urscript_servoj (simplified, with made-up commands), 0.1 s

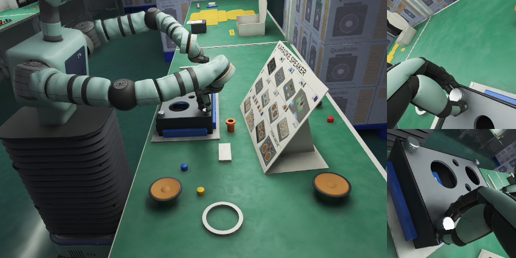R joints 89 35 -50 41 150 -123 -50, 616 -137 99, 0 0 -100, -49 87 0, 23, tips 13 22 105, 17 57 105, 4 58 105. L joints 105 40 -88 81 110 -122 163, 620 143 101, 0 1 -100, -51 -86 -1, 23, tips 13 -21 105, 18 -56 105, 4 -56 105. Torso joints 170. Base. Camera 672 -1042 612, -10 83 -54, 99 5 -9
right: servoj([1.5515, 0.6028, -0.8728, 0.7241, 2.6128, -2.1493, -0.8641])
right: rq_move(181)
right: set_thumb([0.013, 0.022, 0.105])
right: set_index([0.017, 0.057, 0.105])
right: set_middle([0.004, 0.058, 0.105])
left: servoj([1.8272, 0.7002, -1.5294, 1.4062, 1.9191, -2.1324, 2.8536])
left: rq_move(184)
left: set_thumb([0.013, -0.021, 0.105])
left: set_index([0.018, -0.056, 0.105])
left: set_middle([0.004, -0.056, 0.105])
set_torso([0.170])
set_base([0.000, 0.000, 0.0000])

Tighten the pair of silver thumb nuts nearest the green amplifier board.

right: servoj([1.5437, 0.5999, -0.8502, 0.7279, 2.5973, -2.1539, -0.8503])
right: rq_move(191)
right: set_thumb([0.013, 0.021, 0.104])
right: set_index([0.017, 0.053, 0.105])
right: set_middle([0.004, 0.054, 0.105])
left: servoj([1.8256, 0.7044, -1.5278, 1.4149, 1.9149, -2.1300, 2.8478])
left: rq_move(238)
left: set_thumb([0.013, -0.025, 0.105])
left: set_index([0.018, -0.051, 0.105])
left: set_middle([0.004, -0.051, 0.105])
set_base([0.000, 0.000, -0.0003])
